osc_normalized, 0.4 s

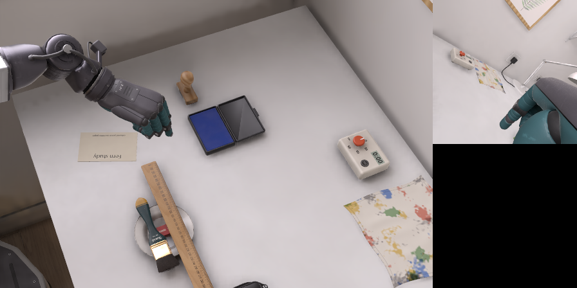R 645 -36 173, 19 -27 -94, 74 -58 32, 11, tips 15 26 122, 15 68 123, 6 36 87, -9 31 78, -18 32 70. Camera 461 -632 1103, 25 48 -84, 91 -41 4

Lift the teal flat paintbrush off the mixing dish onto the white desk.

[-0.084, -0.116, -0.104, -0.271, 0.257, 0.221, 0.76, 0.000, 0.000, 0.000, 0.000, 0.000, 0.000, 0.000, 0.000, 0.000, 0.000, 0.000, 0.000, 0.000, 0.000, 0.000]
